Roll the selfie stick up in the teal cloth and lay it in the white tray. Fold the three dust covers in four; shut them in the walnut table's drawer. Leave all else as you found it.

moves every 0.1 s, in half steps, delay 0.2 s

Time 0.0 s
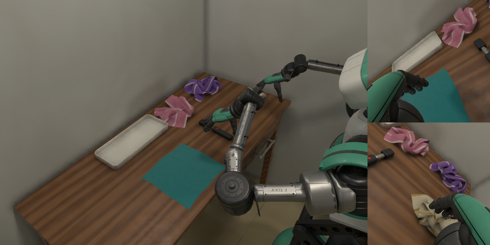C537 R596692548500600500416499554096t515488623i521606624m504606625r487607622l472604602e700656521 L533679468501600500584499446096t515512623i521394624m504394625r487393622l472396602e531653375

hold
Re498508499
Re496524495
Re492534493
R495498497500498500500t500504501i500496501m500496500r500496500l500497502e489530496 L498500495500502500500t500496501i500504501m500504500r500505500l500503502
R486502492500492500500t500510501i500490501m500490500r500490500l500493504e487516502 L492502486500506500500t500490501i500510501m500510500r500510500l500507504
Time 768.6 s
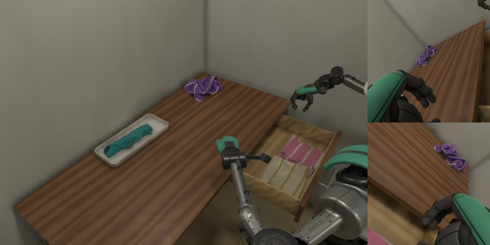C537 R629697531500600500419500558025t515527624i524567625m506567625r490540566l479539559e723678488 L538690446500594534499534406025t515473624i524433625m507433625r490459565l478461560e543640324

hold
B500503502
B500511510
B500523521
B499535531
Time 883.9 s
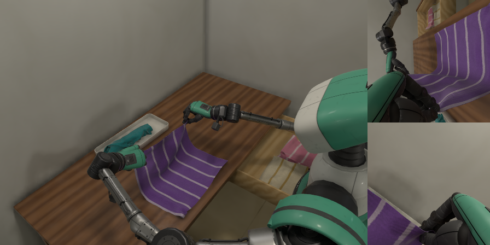C537 R497687498443579524431438538000t516541625i524548625m506545624r490543556l478541551e623687477 L451687434478573565405500468000t516457624i524452625m506456624r490457556l478458551e492656337

R532510479 L535508478496512500500
R531514481501502498500 L531512481496512500500
R530518483 L530518480497512498500
R529522482501502498500 L527522481497512498500
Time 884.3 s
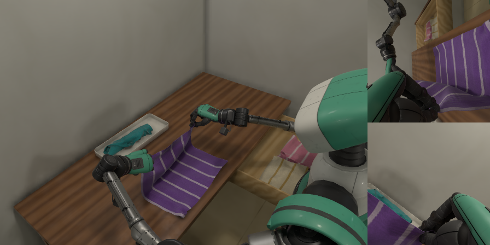C537 R504688493444578526431438538000t516541625i524548625m506545624r490543556l478541551e630687477 L459688429484574565403499476000t516457624i524452625m506456624r490457556l478458551e492658331

R528524479503502499500 L527524481497512498500
R528524479 L527524481496512500500
R527526481 L527524481497512501500
R527526481501502498500 L529526482498510499500
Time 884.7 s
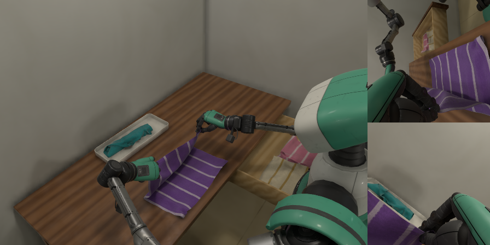C537 R511693489445579528432438539000t516541625i524548625m506545624r490543556l478541551e637689474 L465693425490576564401500485000t516457624i524452625m506456624r490457556l478458551e493660328

R527526481504502497500 L528526483497510498500e502504485
R529524482 L526524482496512500500
R528524483 L526522482496512500500
R525526484501502498500 L524526481496510500500
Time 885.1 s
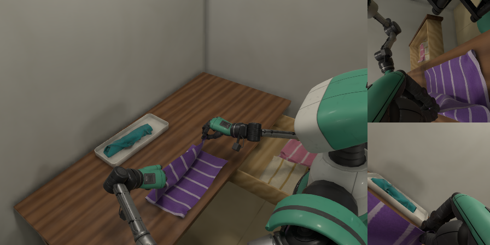C537 R517699485446579529431438538000t516541625i524548625m506545624r490543556l478541551e643691470 L472699421495578563400500493000t516457624i524452625m506455624r490457556l478458551e494662324

R523526483 L523526483496510500500
R520526486 L520526486497510498500
R519524487e520498488 L518524489498508499500
R519526487 L518526489497508501500
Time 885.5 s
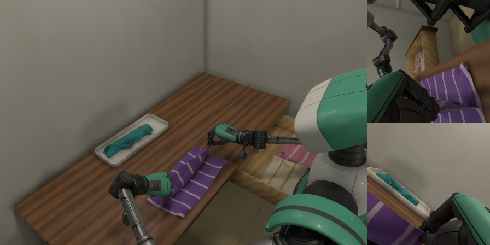C537 R522705481446579530431438539000t516541625i524548625m506545624r490543556l478541551e649692466 L477704417500579561400500501000t516457624i524452625m506456624r490457556l478458551e495664321

R519526487 L519526487496508500500
R517526486 L518526489496508500500
R516524488 L515524490497508501500
R515522490 L515522490497506501500
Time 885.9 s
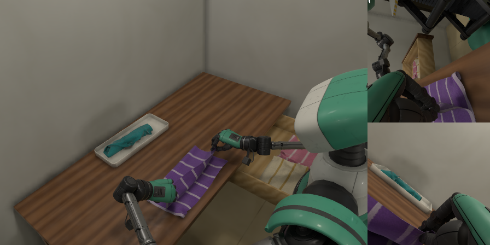C537 R526710479446579530431438539000t516541625i524548625m506545624r490543556l478541551e653692463 L481710414504581559400500506000t516457624i524452625m506456624r490457556l478458551e496665320

R511516492 L512516491497504501500
R507510495 L507508495
L504504497498502499500
hold
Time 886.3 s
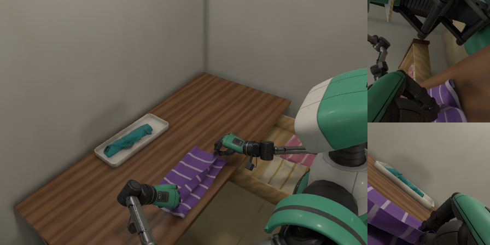C537 R529715477446579530431438539000t516541625i524548625m506545624r490543556l478541551e657693459 L484714412506582557401500510000t516457624i524452625m506456624r490457556l478458551e496667319

R500500500
hold
L500500500
hold
hold
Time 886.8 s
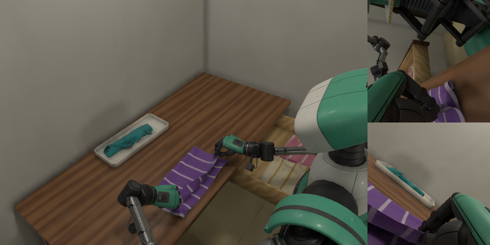C537 R529715477446579530431439539000t516541625i524548625m506545624r490543556l478541551e657693459 L484715412507582557401500511000t516457624i524452625m506456624r490457556l478458551e496667320

hold
hold
hold
hold
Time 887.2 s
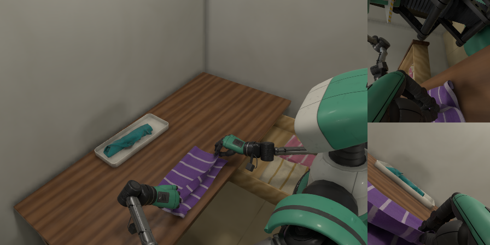C537 R529715477446579530431439539000t516541625i524548625m506545624r490543556l478541551e657693459 L484715412507582557401500511000t516457624i524452625m506456624r490457556l478458551e496667320

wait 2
R503500499 L503502499
R505504498 L506504497499500502500
R507506495 L510506494497500501500
R508510493 L511508492
R510512494 L512510491497500501500
R510512494 L514512492496500500500
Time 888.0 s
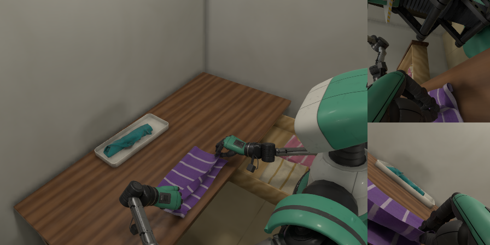C537 R530716476446579530431439539000t516541625i524548625m506545624r490543556l478541551e658693458 L486716411506583556401500511000t516457624i524452625m506456624r490457556l478458551e497667319

R511512492 L514512492496500500500
R511510492 L514512492
R510510494 L512510491497500501500
R510508494 L510510490
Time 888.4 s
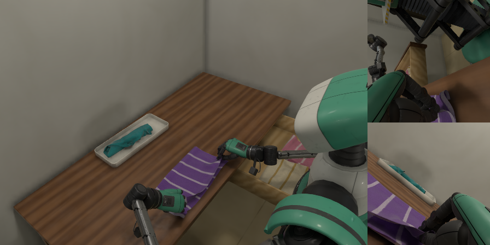C537 R532719475446579530431439539000t516541625i524548625m506545624r490543556l478541551e660694455 L489719410506584554401500511000t516457624i524452625m506455624r490457556l478458551e497668317

R510508494 L509510492
R508508493 L510510494
R506506497 L509508496e498496495
R505504496 L507508495
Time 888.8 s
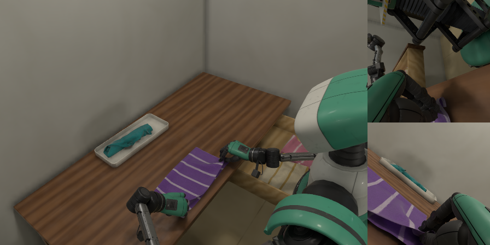C537 R535721473446579530431439539000t516541625i524548625m506545624r490543556l478541551e662694453 L491721408506585553401500511000t516457624i524452625m506456624r490457556l478458551e498669315

R504502497
L501502498
R500500500
hold
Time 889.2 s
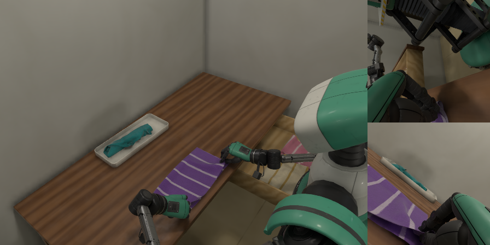C537 R535722473446579530431439539000t516541625i524548625m506545624r490543556l478541551e663694452 L492723407506585553401500511000t516457624i524452625m506456624r490457556l478458551e498668313

hold
R500496500t503530486m499489494 L502498497t503473487i495514494m499511493
R500494500t502520491i497492496m500496497r500499502l500499501 L505496496t502482492i498507497m500504496r500501502l500501501
R500494500t500502497i500506499m501510500r500498506l501499503 Lt500500498i499494500m501489500r500501504l501502505
Rt499488500i500515501m501519502r500497507l501498507 L502498497t499513500i499484501m501481502r500501506l501502507
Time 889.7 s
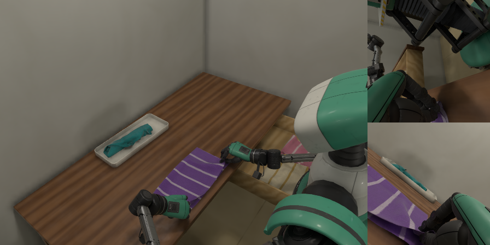C537 R535721473446579530431439539000t516541625i524549625m506545624r490543556l478541551e663694452 L492723406506585553401500511000t516457624i525453625m506456624r490457556l478458551e498668313

R500498500t498485500i501518501m500520502r500499507l501499505 Lt498517501i499485500m500480502r500501505l501501506
Rt498485501i499512500m499516502 Lt497517501i499487499m499482502r500500502
Rt500494500i500504499m499505500r500501503l500500502 Lt499507500i499494499m499493500r500500502l500500502
Rt500499500m499500500r500500502 Lt500501500i500499500m500499500r500500502
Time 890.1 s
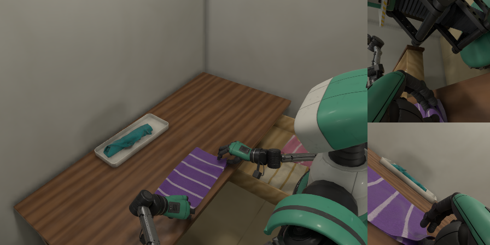C537 R535721473447579530431439539019t515531624i524565626m507564625r490540564l479539557e663694452 L493722406506585553401500511017t515469624i524437626m507437625r490459562l479461558e498668312

Ri500498500m500498500l500500502
Ri500499500 Lr500500502
Lt500499500m500501500
Lr500501501
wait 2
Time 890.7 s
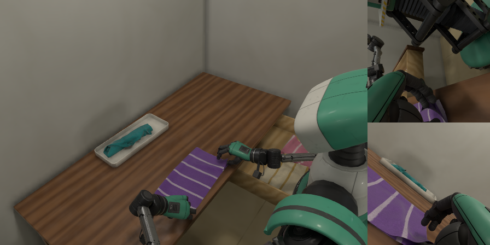C537 R535721473446579530431439539023t515528624i524565625m506566625r490540566l479539559e663694452 L493722406506585553401500511023t515472624i524434625m506434625r490460566l479461559e498668312

R506498497 L504498497
R511498492 L508498493
R518496489e515488497 L510498490
R521496487 L512496486
R523494488 L514496483
R523492488500498500500 L517496482
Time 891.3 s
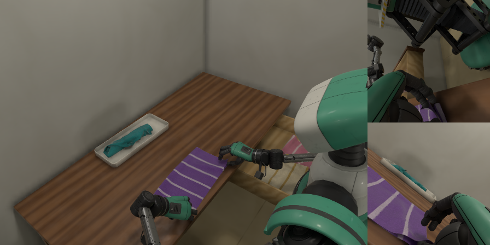C537 R538720471446579530431439539023t515528624i524565625m506566625r490540566l479539559e665692452 L494722405506585553401500511023t515472624i524434625m506435625r490460566l479461559e499668310

R520488488499492497500 L516494484498498499500
R515482490498488492500 L512492486497496498500
R510474494495482488500 L509484492495492497500
R504466497494476485500 L505478496493486496500
